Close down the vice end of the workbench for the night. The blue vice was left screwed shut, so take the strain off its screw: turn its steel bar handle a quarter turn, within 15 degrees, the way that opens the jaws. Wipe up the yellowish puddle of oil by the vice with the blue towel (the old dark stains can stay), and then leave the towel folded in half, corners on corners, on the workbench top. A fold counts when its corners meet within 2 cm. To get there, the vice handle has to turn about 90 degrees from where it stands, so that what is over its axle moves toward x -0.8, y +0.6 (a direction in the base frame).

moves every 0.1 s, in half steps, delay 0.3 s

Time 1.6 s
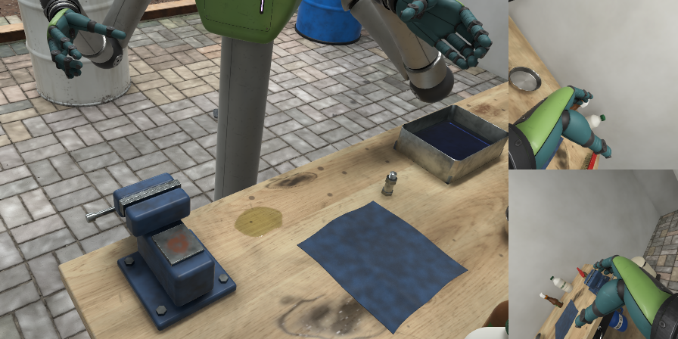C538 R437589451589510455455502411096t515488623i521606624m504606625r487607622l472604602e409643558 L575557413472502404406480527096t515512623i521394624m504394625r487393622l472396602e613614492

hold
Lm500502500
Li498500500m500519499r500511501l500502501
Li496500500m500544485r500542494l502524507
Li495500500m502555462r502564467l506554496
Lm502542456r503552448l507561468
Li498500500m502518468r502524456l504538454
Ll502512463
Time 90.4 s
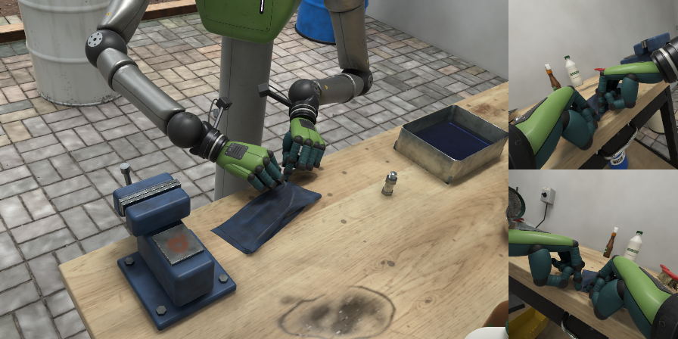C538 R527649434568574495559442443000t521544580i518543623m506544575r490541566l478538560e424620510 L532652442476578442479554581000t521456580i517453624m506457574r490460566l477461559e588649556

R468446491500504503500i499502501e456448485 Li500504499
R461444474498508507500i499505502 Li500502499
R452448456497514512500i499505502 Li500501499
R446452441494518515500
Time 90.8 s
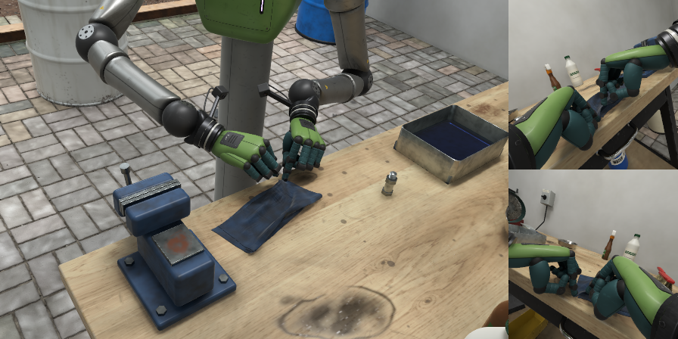C538 R524642434567574495559443443000t521544580i519540621m506544575r490541566l478538560e419616509 L532652442476578442479554581000t521456580i518454624m506457574r490460566l477461559e588649556

R444452432494520515500i499503501 Li500501500
R444454432495520516500e485406474
R444452432493518518500e492402476 Li499500500
R447456435494518515500e500410480 Li500501499
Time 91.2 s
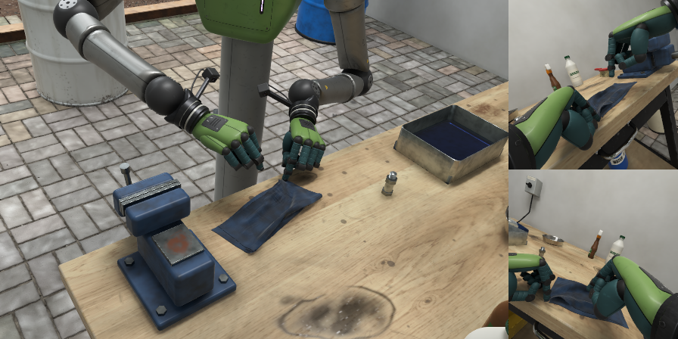C538 R513631424559579485557446438000t521544580i518546624m506544575r490541566l478538560e411600504 L532652442476578442479554581000t521456580i517453624m506457574r490460566l477461559e588649556

R460468450496514511500e505432486
R475478466496510508500e506456491
R487488482 Li500501499
R495496494500502503500
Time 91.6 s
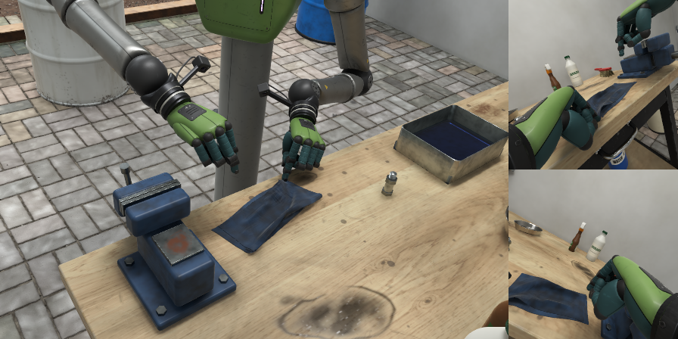C538 R501621409548584474554449433000t521544580i517547624m506544575r490541566l478538560e409581499 L532652442476578442479554581000t521456580i518454624m506457574r490460566l477461559e588649556

hold
hold
hold
hold
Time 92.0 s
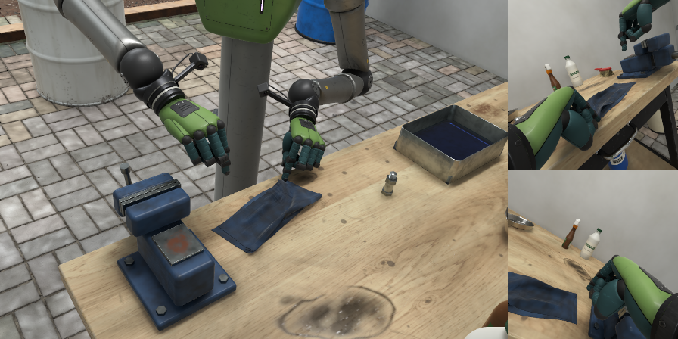C538 R499619406544585472553450432000t521544580i517547624m506544575r490541566l478538560e410575498 L532652442476578442479554581000t521456580i518455624m506457574r490460566l477461559e588649556

L500502500
L500498500
L500490500
L500480500
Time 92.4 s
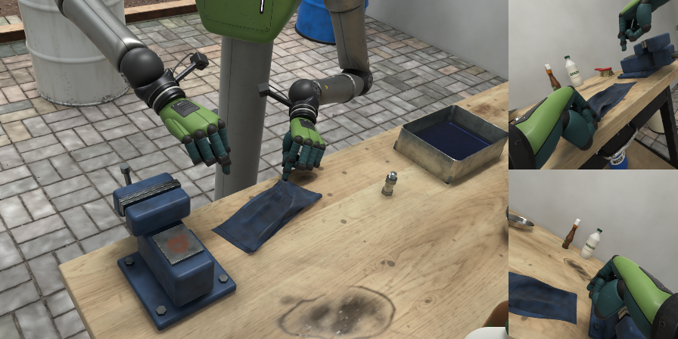C538 R499619406544585472554450432000t521544580i517547624m506544575r490541566l478538560e410575498 L532652442476578442479554581000t521456580i518455624m506457574r490460566l477461559e588649556

L502464499
L503446498
L512430493501492494500e497508452
L520418487504482489500e479514431
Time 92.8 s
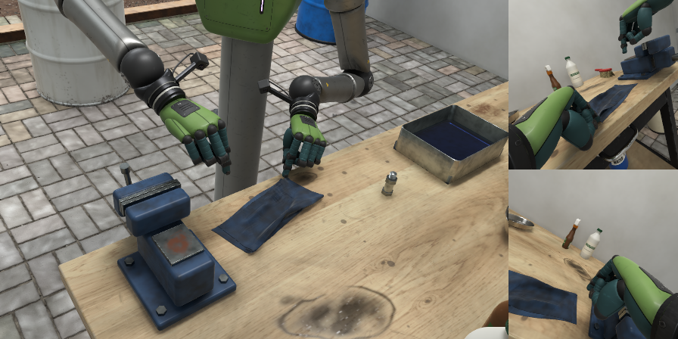C538 R499619406544585472554450432000t521544580i517547624m506544575r490541566l478538560e410575498 L532649442476578442479554582000t521457580i518456623m506457574r490460566l477461559e589649555

L527414482506478485500
L530416483508476484500
L525434486506480488500
L517456490504486492500
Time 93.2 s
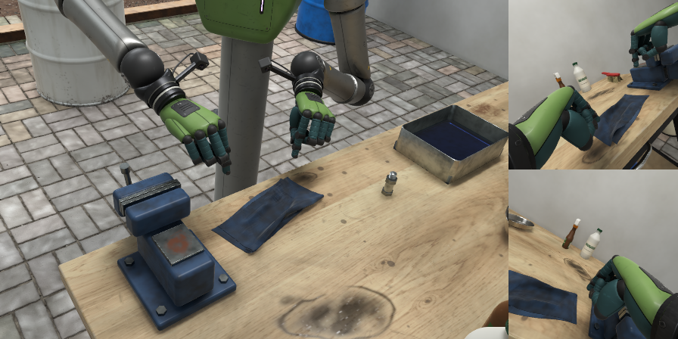C538 R499619406544585472554450432000t521544580i517547624m506544575r490541566l478538560e410575498 L535633440485580442475554581000t521457580i518456623m506457574r490460566l477461559e587650545

L511480494
L503494498
hold
hold
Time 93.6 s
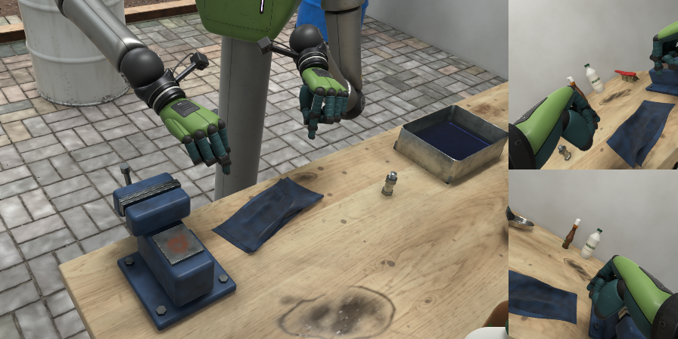C538 R499619406544585472554450432000t521544580i517547624m506544575r490541566l478538560e410575498 L541620437498583444470553579000t521457580i518456623m506457574r490460566l477461559e578652529

Li499495502
Lt500498507i498487504m500500504r500500501
Lt498506527i498470506m499496521r500501513l501502506
Lt495530542i501454502m498475542r499493537l501500526
